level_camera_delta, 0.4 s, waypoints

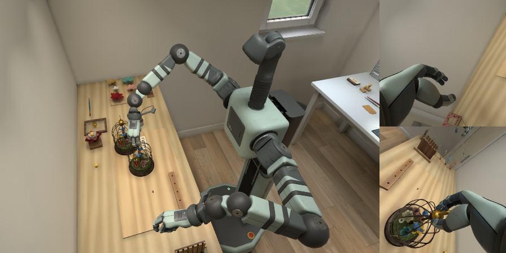R -218 903 777, 0 100 0, -5 0 -100, 19, tips 13 22 105, 20 53 105, 5 55 106, -8 34 56. L -53 810 326, -39 91 -15, 92 40 1, 32, tips 12 -17 104, 20 -62 105, 6 -62 105, -8 -33 55. Base. Camera 1113, 3 71 70, 100 -4 0

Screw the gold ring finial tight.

R500504500500501500481t503527488i498485494m499487494r500500497 L500500500500500500501t500500500i500500500m500500500r500500500 B500500500
